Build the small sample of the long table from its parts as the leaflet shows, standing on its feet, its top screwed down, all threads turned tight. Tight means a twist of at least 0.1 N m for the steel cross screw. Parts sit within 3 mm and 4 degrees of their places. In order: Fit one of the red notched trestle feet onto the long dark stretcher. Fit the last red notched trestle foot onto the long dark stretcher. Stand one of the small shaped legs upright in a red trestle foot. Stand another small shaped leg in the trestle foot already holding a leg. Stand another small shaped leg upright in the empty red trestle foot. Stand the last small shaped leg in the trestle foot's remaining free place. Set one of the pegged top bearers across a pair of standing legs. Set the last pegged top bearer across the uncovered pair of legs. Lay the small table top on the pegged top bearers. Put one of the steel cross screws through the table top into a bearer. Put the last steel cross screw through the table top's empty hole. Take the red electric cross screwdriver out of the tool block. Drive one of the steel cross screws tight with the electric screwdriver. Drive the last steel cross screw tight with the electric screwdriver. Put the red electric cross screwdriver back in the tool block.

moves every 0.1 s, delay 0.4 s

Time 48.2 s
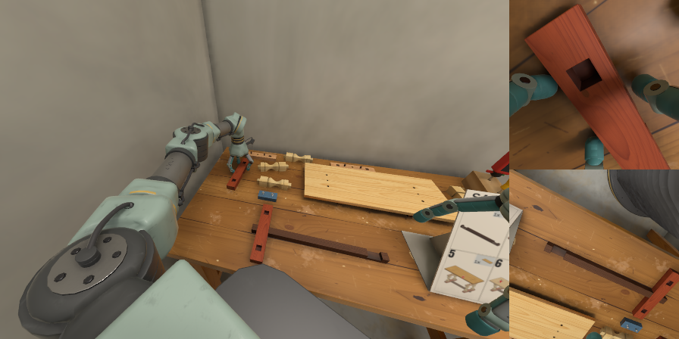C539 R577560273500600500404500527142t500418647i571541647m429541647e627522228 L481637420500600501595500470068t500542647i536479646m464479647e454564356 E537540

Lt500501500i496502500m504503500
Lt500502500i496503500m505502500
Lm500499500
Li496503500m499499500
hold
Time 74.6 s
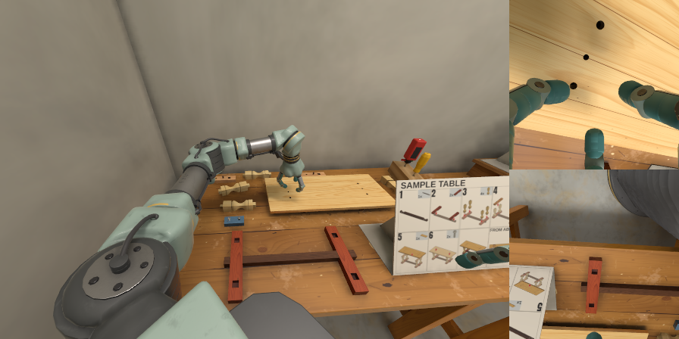C534 R582562262500600500408500539142t500418647i571541647m429541647e626524212 L542617392518597516549477584048t500532647i528485647m472484646e464565360 E545535

L462505545499482495500
L458506550499480494500
L457506552500480494500
L456506552500479493500
L456506553500479493500
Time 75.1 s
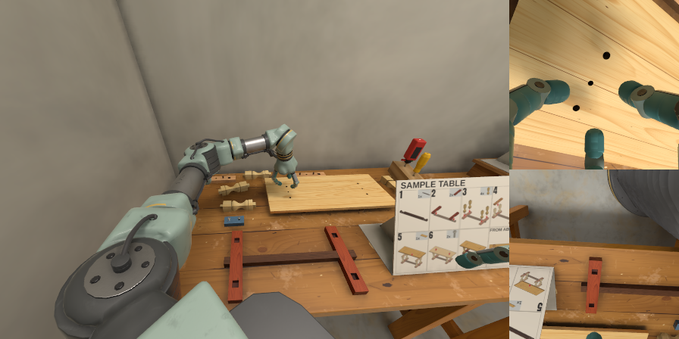C534 R582562262500600500408500539142t500418647i571541647m429541647e626524212 L534618402520596518537476590048t500532647i528485647m472484646e458566360 E545535

L456506552499479493500
L459505551499480494500
L468504538499485495500
L479502524500490497500
hold
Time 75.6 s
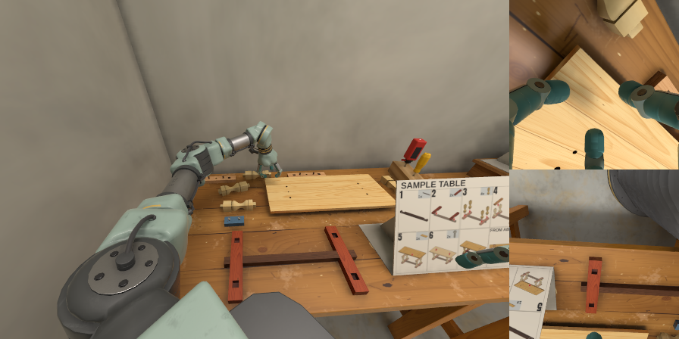C534 R582562262500600500408500539142t500418647i571541647m429541647e626524212 L517621423523595522508476597048t500532647i528485647m472484646e455568359 E545535

L496498503
L499498500501499500500
hold
L500498498
hold
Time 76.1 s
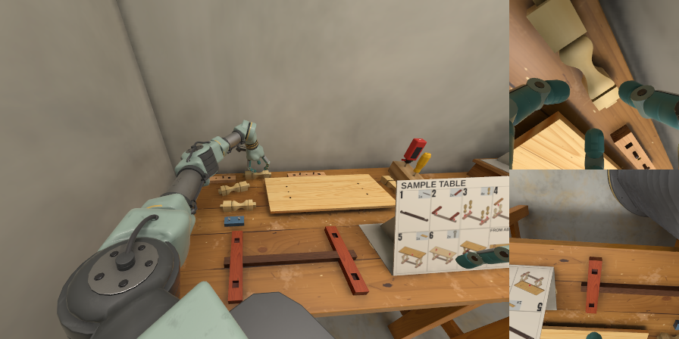C534 R582562262500600500408500539142t500418647i571541647m429541647e626524211 L507623436524594525490477597048t500532647i528485647m472484646e459568359 E545535

hold
hold
hold
hold
hold
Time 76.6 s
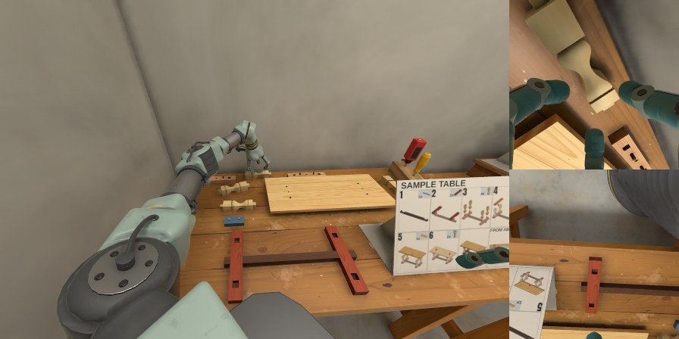C534 R582562262500600500408500539142t500418647i571541647m429541647e626524211 L507623437524594525489477597048t500532647i528485647m472484646e459568359 E545535

L501497498
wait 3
L499506497
L499514497
L498525497
L499530497
L499532497
L499529498
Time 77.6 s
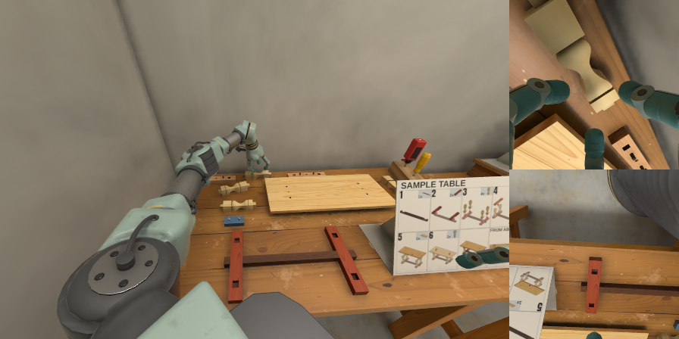C534 R582562262500600500408500539142t500418647i571541647m429541647e626524211 L507626437524594525489477597048t500532647i528485647m472484646e459569359 E545535

L499522498
L500515498
hold
Li501499501
L500503498i502498501
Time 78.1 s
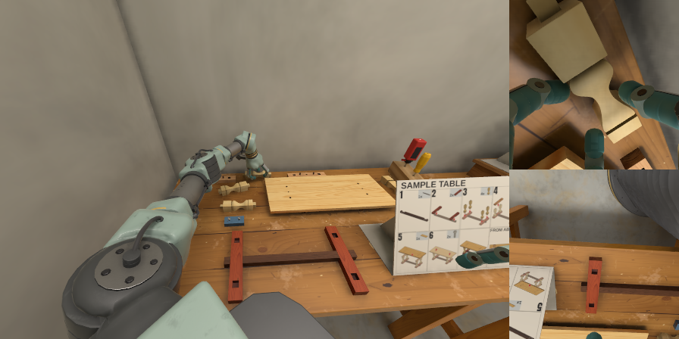C534 R582562262500600500408500539142t500418647i571541647m429541647e626524211 L506637436524594525489477597048t500532647i528485647m472484646e461575358 E545535

Lt500496500i499500501m503501500
Lt500495500i498500501m504502500
Lt500495500
Lt500495500i499500502m503502501
Lt500495500i499500502m503502501
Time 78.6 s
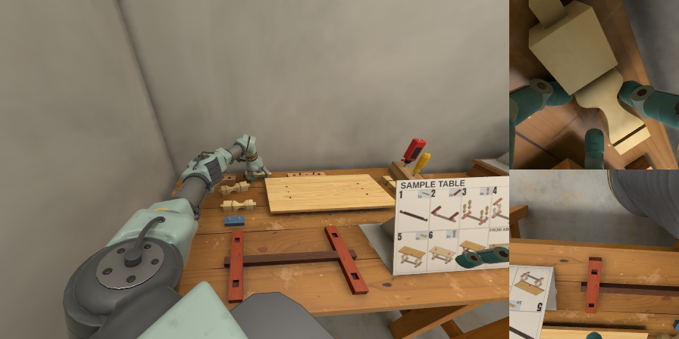C534 R582562263500600500408500539142t500418647i571541647m429541647e626524212 L506639437523594525489477597043t500530647i524487645m474485646e462575358 E545535

Lt500501500i499500502m504502500
Lt500501500i498501502m505503500
Li498501501m505503499
Li498501501m505503500
Li497502501m505503500
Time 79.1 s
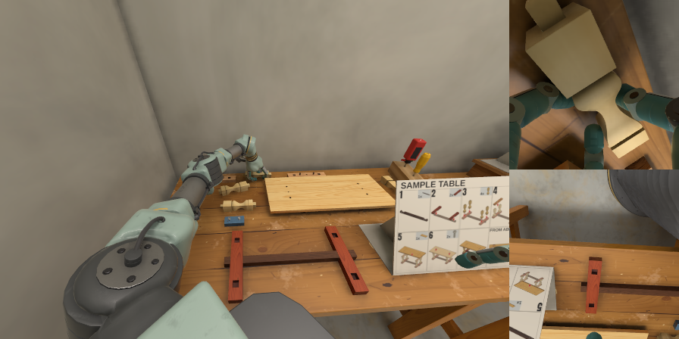C534 R582562263500600500408500539142t500418647i571541647m429541647e626524212 L506639437524594525489477597034t500527647i519489645m479487647e462575358 E545535

Lm504503500
Li497502501m505503500
Li497502501m505503500
Li497502501m505503500
Li496502500m505504499
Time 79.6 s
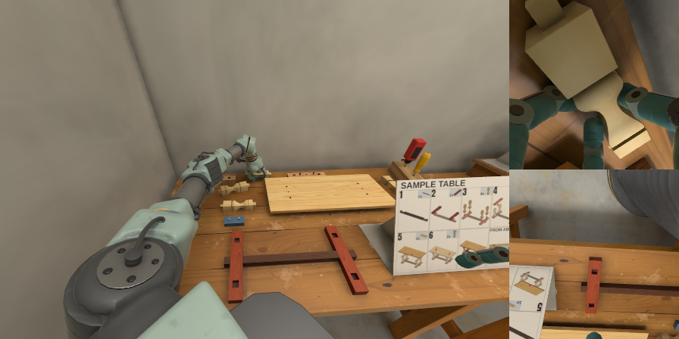C534 R582562263500600500408500539142t500418647i571541647m429541647e626524212 L506639437524594525489477597025t500527647i514492646m485490647e462576358 E545535

Li496503500m505504499
Li496503500m505504500
Li496503500m504503500
Li495503500
Lt500488496i488507492m512507492
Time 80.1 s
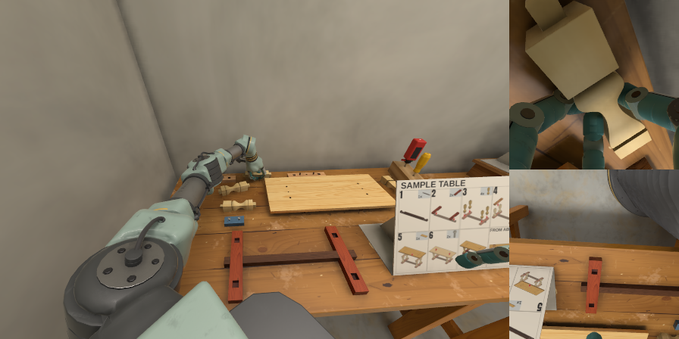C534 R582562262500600500408500539142t500418647i571541647m429541647e626524212 L506640436524594525489477597015t500527647i509495647m493495647e462576358 E545535

Lt500478490i477513481m523513481
Lt500471485i470517471m530517471
L500497498t500473486i471516473
L500494498m529517473
L500489498i471516474
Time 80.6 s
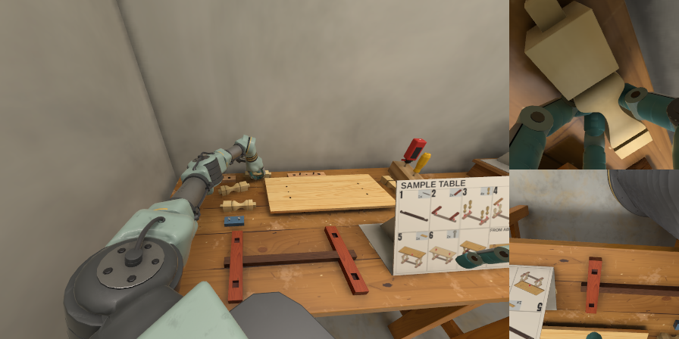C534 R582562262500600500408500539142t500418647i571541647m429541647e626524211 L506639436524594525489477597009t500525647i505497646m495497646e461576358 E545535

L500479498
L500470497
L500463497
L500461497
L499467498
